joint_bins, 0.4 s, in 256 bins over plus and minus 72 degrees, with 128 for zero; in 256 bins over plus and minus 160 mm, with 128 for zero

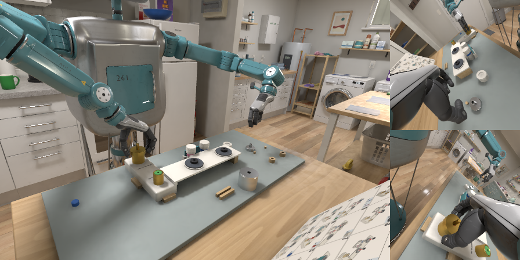R joints 115 41 -144 129 47 -13 35, 334 -116 89, 0 1 -100, 25 97 1, 54, tips 15 12 124, 24 81 125, 6 81 126. L joints 72 55 -73 72 115 -70 -72, 512 316 122, 0 -2 -100, -18 98 -2, 23, tips 16 -20 107, 17 -73 107, 6 -44 74. Torso joints 372. Base. Camera 898 -439 436, -63 67 -39, 71 70 5

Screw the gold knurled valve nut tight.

125 129 134 120 219 126 22 145 128 128 128 128 128 128 128 128 128 128 128 128 128 128 128 128 63 128 128 128 128 128 128 128 128 128 128 128 128 128
